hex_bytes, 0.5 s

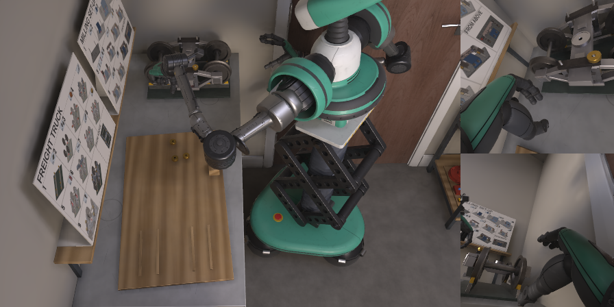R 132 1209 1428, -98 15 -12, -17 -95 25, 96, tips 15 -12 123, 21 106 124, 4 106 125, -13 107 122, -28 104 102. L -229 1149 1183, -1 100 0, 60 1 -80, 36, tips 15 -22 124, 23 -72 125, 6 -72 125, -10 -40 66, -21 -39 59. Base. Camera 1299, -1 79 61, 100 1 0

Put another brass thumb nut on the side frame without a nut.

80080080080080080000080080080080080080080080080080080080080080080054DC1CA327FF815430A09800800800800800800800800800800800800800800800800800800
